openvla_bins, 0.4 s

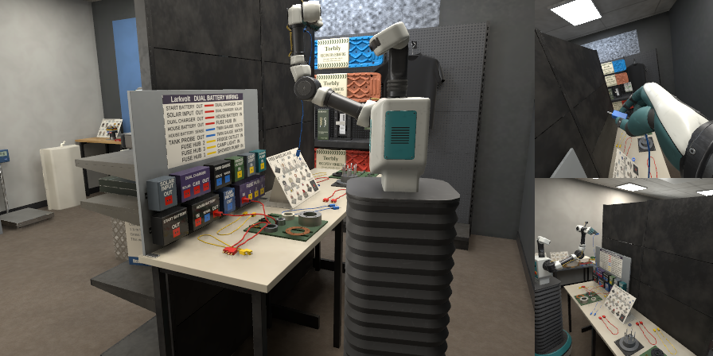R 165 -681 1786, -38 28 88, 68 -56 47, 1, tips 16 37 124, 16 60 125, 7 46 63, -10 43 56, -22 42 51. Base. Camera 1453, -2 -98 -21

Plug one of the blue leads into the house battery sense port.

131 119 124 133 125 130 0 128 128 128 128 128 128 128 128 128 128 128 128 128 128 128 128 128 128
